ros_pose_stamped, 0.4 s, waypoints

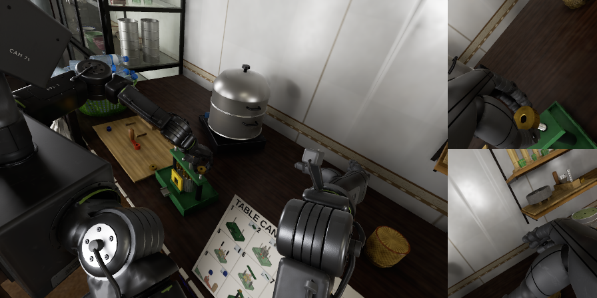R 341 -442 495, 81 48 -33, 53 -84 10, 81, tips 13 -10 103, 18 89 104, 3 90 105, -11 90 102, -24 88 86. L 489 -99 184, 0 1 -100, -88 47 1, 23, tips 13 -21 104, 20 -56 105, 5 -57 105, -9 -35 47, -18 -35 43. Base. Camera -58 -408 752, 74 32 -59, 49 -86 14
right_pose: {position: {x: 0.3405, y: -0.4418, z: 0.4953}, orientation: {x: -0.776, y: -0.255, z: -0.565, w: 0.121}}
right_gripper: {position: 0.0806}
right_thumb: {thumb_x: 0.0125, thumb_y: -0.0104, thumb_z: 0.1033}
right_index: {index_x: 0.0177, index_y: 0.0890, index_z: 0.1043}
right_middle: {middle_x: 0.0033, middle_y: 0.0896, middle_z: 0.1053}
right_ring: {ring_x: -0.0105, ring_y: 0.0899, ring_z: 0.1022}
right_little: {little_x: -0.0237, little_y: 0.0879, little_z: 0.0858}
left_pose: {position: {x: 0.4895, y: -0.0989, z: 0.1842}, orientation: {x: -0.514, y: 0.858, z: 0.005, w: 0.002}}
left_gripper: {position: 0.0231}
left_thumb: {thumb_x: 0.0129, thumb_y: -0.0205, thumb_z: 0.1041}
left_index: {index_x: 0.0202, index_y: -0.0555, index_z: 0.1053}
left_middle: {middle_x: 0.0051, middle_y: -0.0569, middle_z: 0.1049}
left_ring: {ring_x: -0.0086, ring_y: -0.0350, ring_z: 0.0470}
left_little: {little_x: -0.0183, little_y: -0.0348, little_z: 0.0428}
base: {forward: 0.0000, left: 0.0000, turn_left: 0.000}

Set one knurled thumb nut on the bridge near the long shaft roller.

right_pose: {position: {x: 0.3405, y: -0.4418, z: 0.4954}, orientation: {x: -0.775, y: -0.255, z: -0.565, w: 0.120}}
right_thumb: {thumb_x: 0.0125, thumb_y: -0.0103, thumb_z: 0.1033}
left_pose: {position: {x: 0.4890, y: -0.0991, z: 0.1728}, orientation: {x: -0.514, y: 0.858, z: -0.005, w: 0.000}}
left_gripper: {position: 0.0083}
left_thumb: {thumb_x: 0.0129, thumb_y: -0.0345, thumb_z: 0.1011}
left_index: {index_x: 0.0189, index_y: -0.0482, index_z: 0.1041}
left_middle: {middle_x: 0.0049, middle_y: -0.0493, middle_z: 0.1021}
left_ring: {ring_x: -0.0087, ring_y: -0.0352, ring_z: 0.0467}
left_little: {little_x: -0.0180, little_y: -0.0348, little_z: 0.0428}
base: {forward: 0.0002, left: 0.0001, turn_left: 0.000}
